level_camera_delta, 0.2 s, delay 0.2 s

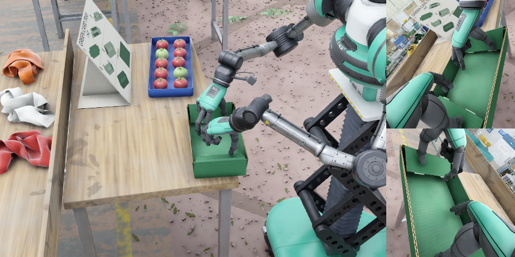R 48 970 1270, 1 100 2, -67 2 -74, 96, tips 17 -6 124, 24 105 124, 5 107 126, -10 40 66, -21 39 60. L 65 934 1112, -6 100 3, 81 6 -59, 61, tips 16 -11 124, 24 -87 125, 7 -87 125, -10 -40 66, -21 -39 60. Base. Camera 1003, -1 61 79, 100 2 0

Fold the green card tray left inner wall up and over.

R497502499500500500499t497500500i500500500m502500500r499500500l500500500 L498511498503500501501t502500502i500500500m499500500r500500500l500500500 B501500500
